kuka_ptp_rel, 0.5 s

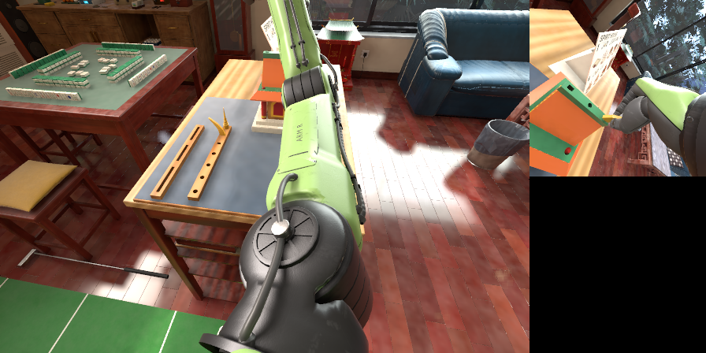R joints 63 79 58 -104 6, 221 -796 264, -36 -11 -93, 14 -99 6, 0, tips 15 37 125, 16 55 126, 6 44 68, -10 42 60. Torso joints 553. Base. Head -70 46. Camera 65 -75 472, 24 -65 -72, -94 -34 -1

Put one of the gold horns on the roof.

PTP_REL {A1 0.02, A2 -0.06, A3 0.13, A4 -0.21, A5 0.06}
GRIP(7.9)
SET_thumb({thumb_x -0.2, thumb_y -8.3, thumb_z 0.1})
SET_index({index_x -1.0, index_y 10.2, index_z 0.0})
SET_middle({middle_x 0.0, middle_y 0.0, middle_z 1.3})
SET_ring({ring_x 0.0, ring_y -0.5, ring_z 2.6})
